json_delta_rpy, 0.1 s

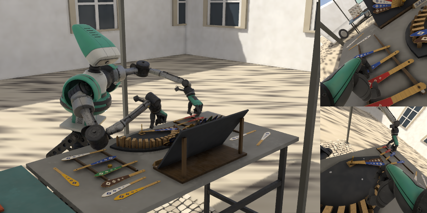R 429 -123 97, -15 6 -99, 25 97 2, 18, tips 17 24 107, 17 70 108, 6 43 74, -10 41 65, -21 39 59. L 606 274 37, -8 -11 -99, -76 65 -1, 17, tips 17 -25 106, 17 -70 107, 6 -43 74, -10 -40 66, -22 -39 59. Base. Camera 778 -1952 757, -16 95 -28, 99 17 -1

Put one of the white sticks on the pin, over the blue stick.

{"right": {"position": {"x": -3.4, "y": -26.2, "z": -1.0}, "rotation": {"roll": 0.3, "pitch": -0.1, "yaw": -5.6}}, "left": {"grip": 0.18}}
